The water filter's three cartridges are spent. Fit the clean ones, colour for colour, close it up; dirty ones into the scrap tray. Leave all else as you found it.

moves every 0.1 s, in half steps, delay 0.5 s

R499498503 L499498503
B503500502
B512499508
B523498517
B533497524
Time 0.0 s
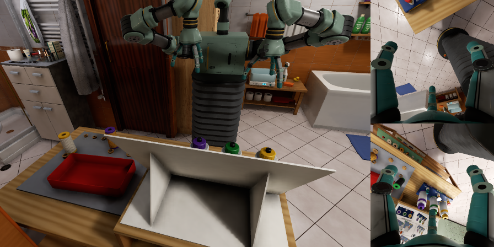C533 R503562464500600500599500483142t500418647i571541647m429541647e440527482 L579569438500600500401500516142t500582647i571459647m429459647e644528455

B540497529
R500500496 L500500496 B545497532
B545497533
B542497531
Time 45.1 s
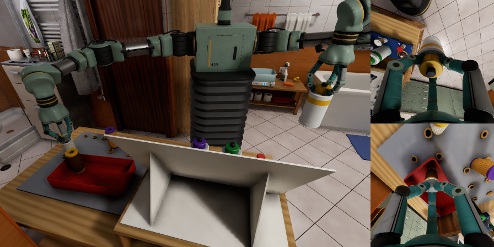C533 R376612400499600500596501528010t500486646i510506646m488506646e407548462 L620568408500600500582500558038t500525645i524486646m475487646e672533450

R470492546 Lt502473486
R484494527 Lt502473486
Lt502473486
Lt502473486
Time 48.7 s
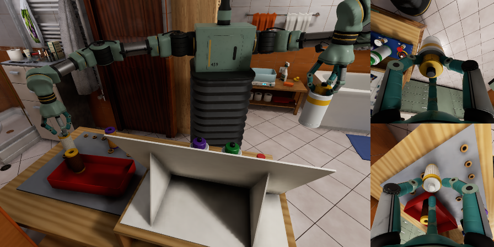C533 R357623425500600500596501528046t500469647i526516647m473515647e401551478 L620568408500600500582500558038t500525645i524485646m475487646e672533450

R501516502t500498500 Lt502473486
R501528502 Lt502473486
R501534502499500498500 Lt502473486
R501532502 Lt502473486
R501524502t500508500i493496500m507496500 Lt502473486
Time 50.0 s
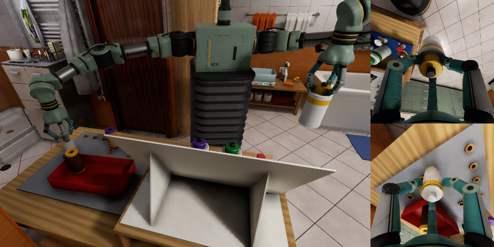C533 R356631424500600500596500528045t500469646i526515646m474515646e403554475 L620568408500600500582500558038t500525645i524485646m475487646e672533450

R501480502m526486485 Lt502473486
R509458500t500519492m525487486 Lt502473486
R523432498 Lt502473486
R549420491 Lt502473486
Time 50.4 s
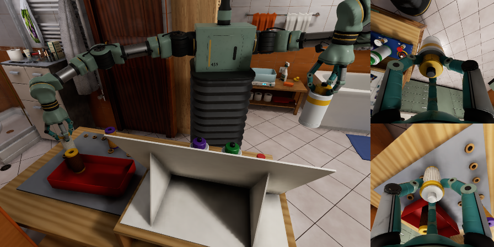C533 R357631424500600500596500528038t500472646i523513646m477513646e403554475 L620568408500600500582500558038t500525645i524485646m475487646e672533450

R583424480 Lt502473486
R612436471 Lt502473486
R630446468 Lt502473486
R638452466 Lt502473486
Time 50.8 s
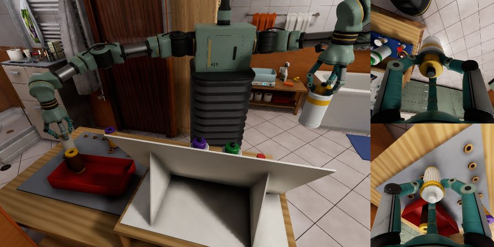C533 R357628424500600500596500528037t500473645i523513646m477513645e402553476 L620568408500600500582500558038t500525645i524485646m475487646e672533450

R640454465 Lt502473486
R642454465 Lt502473486
R642454465e505486476 Lt502473486e497500497
R643456466 Lt502473486
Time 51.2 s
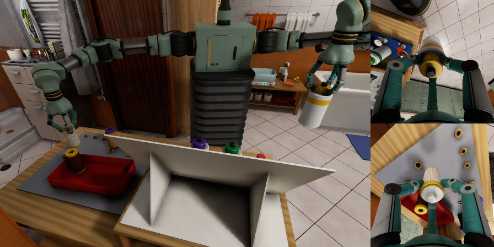C533 R369618421500600500596500528037t500473645i523513646m477513645e400549483 L620568408500600500582500558038t500525645i524485646m475487646e672533450

R641456467 Lt502473487
R641456467 Lt502473487
R641456467 Lt502474486i455521462
R642454465 Lt502474487m543516471
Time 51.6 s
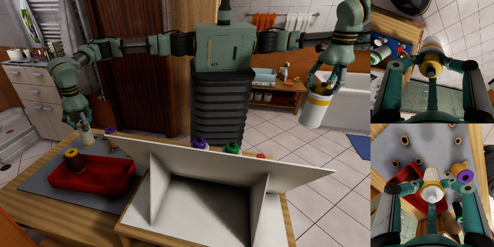C533 R391611415500600500596500528037t500473645i523513646m477513645e400548486 L620568408500600500582500558038t500525645i524485646m475487646e672533450

R640456465m526488486 Lt502474487i456521463
R640456465 Lt502474487
R640456465 Lt502474487
R641456467e544472403 Lt502474487m542516471
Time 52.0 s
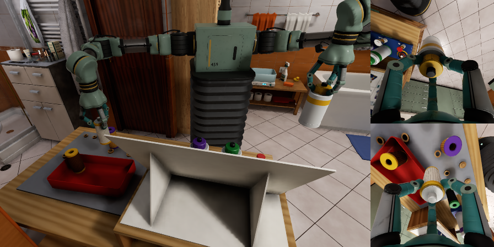C533 R413605410500600500596500528037t500473645i523513646m477513645e401546481 L620568408500600500582500558038t500525646i524485646m475487646e672533450

R643456466 Lt502474488i456521464
R641456467 Lt502475488
R640456465 Lt502475488
R640456465 Lt502475487m542515472
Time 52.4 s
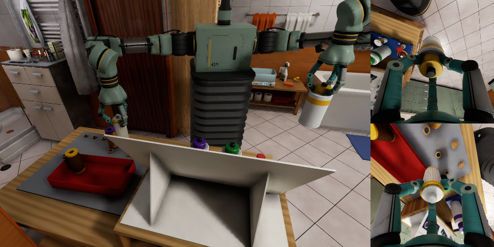C533 R436598404500600500596500528037t500473645i523513646m477513645e404543470 L620568408500600500582500558038t500525646i524485646m475487646e672533450

R640456465 Lt502475488i456521465m542515473
R641456467 Lt502475488
R640456465 Lt502475488
R641460467 Lt502476488i457520465m541515473
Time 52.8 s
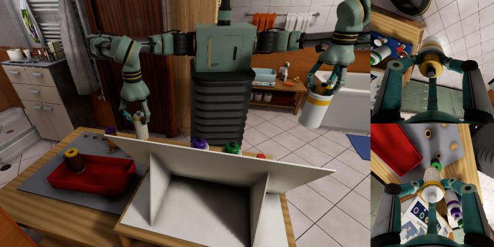C533 R458592399500600500596500528037t500473645i523513646m477513645e412539455 L620568408500600500582500558038t500525646i524485646m475487646e672533450

R641464467 Lt502476488
R643472466 Lt502476489i457520466
R642482465 Lt502476488
R644490464 Lt502475488i457520465
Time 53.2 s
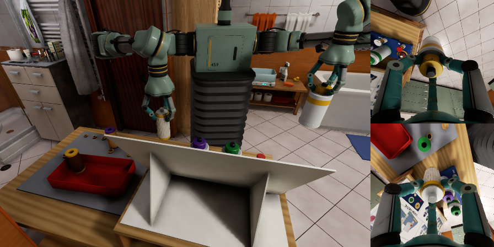C533 R480585393500600500596500528037t500473645i523513646m477513645e424535439 L620568408500600500582500558038t500525646i524485646m475487646e672533450

R645494466 Lt502476488
R645496466 Lt502476488
R643498466 Lt502476488
R640502465 Lt502475488m542515473
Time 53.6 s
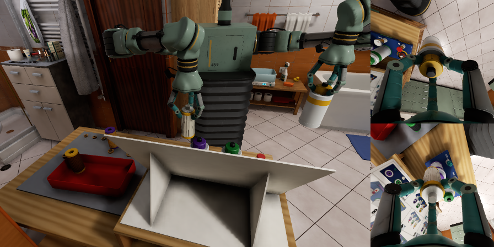C533 R503580387500600500596500528037t500473645i523513646m477513645e441531426 L621568408500600500582500558038t500525646i524485646m475487646e672533450

R640508465 Lt502475488i457521465
R633526469 Lt502475488
R619556473 Lt502475488
R601586476 Lt502476488
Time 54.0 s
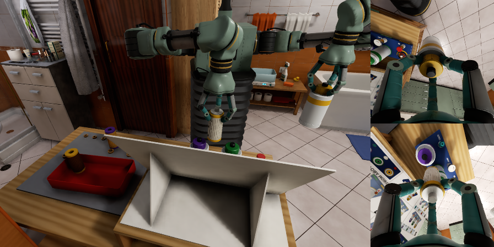C533 R526580381500600500596500528037t500473645i523513646m477513645e462530416 L621568408500600500582500558038t500525646i524485646m475487646e672533450

R581610481 Lt502476488i457520466m541514473
R565620484i473485484m526489487 Lt502476488
R554616489 Lt502476488
R544600491 Lt502475488i457521465m542515473
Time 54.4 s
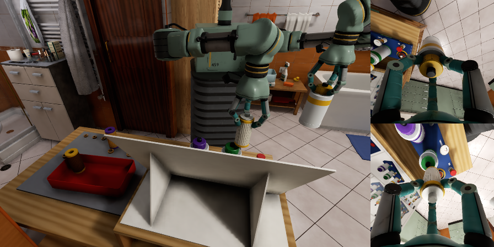C533 R548582376500600501596500528037t500473645i523513646m477513645e485530411 L621568408500600500582500558038t500525646i524485646m475487646e672533450

R532572494 Lt502475488
R520546500 Lt502475488
R509522500 Lt502475488
R501508502 Lt502476488
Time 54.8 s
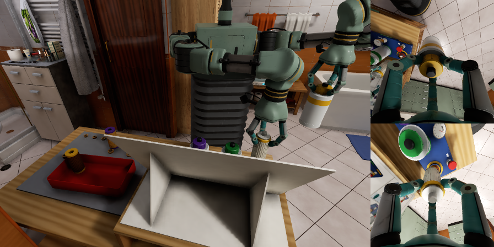C533 R562599372500600501596500528037t500473645i523513646m478513645e501540411 L621568408500600500582500558038t500525646i524485646m475487646e671533450

R499502503 Lt502476488i457520466
Lt502476488
Lt502476488
Lt502475488i457521465
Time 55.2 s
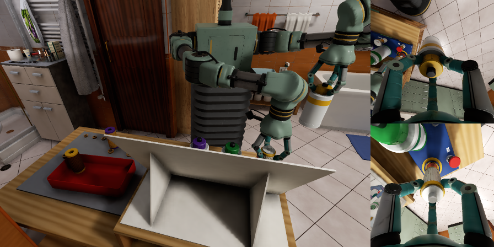C533 R568611371500600500596500528037t500473645i523513646m478513645e509549412 L621568408500600500582500558038t500525646i524485646m475487646e671533450

Lt502475488
Lt502475488
Lt502476488
Lt502476488i457520466m542514473
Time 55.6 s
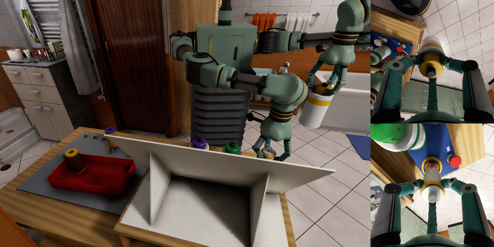C533 R568612371500600500596500528037t500473645i523513646m478513645e510550412 L621568408500600500582500558038t500525646i524485646m475487646e671533450

R493496503 Lt502476488
R491496504 Lt502476488
Lt502475488i457521465
Ri472485483 Lt502475488
Lt502475488
Lt502476488
Lt502476488i457520466
Lt502476488
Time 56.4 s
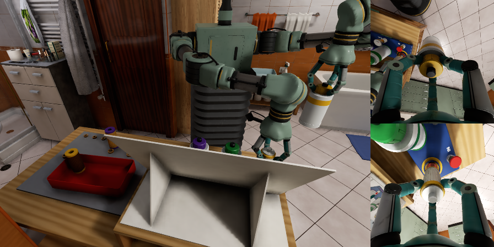C533 R568612371500600500596500528037t500473645i523513646m478513645e509550412 L621568408500600500582500558038t500525646i524485646m475487646e671533450

R497500503 Lt502476488
R497512503 Lt502476488i457521465
R497526503 Lt502475488
R497540503 Lt502475488
R499544503 Lt502475488
R500542504 Lt502476488
R498536505 Lt502476488i457520466
